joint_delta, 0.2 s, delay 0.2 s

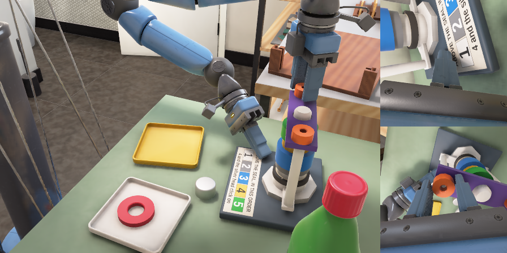R joints -18 53 43 0 -96 168, 678 -24 1057, 0 0 -100, 49 -87 0, 40. L joints -14 14 58 54 -30 24, 617 -16 876, 61 -58 -54, -40 37 -84, 0. Torso joints 806. Base. Camera 644 -693 1418, -23 78 -58, 96 28 -1

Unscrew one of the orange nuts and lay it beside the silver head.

R501511476500512491461 L498512468501507493500 B500500500
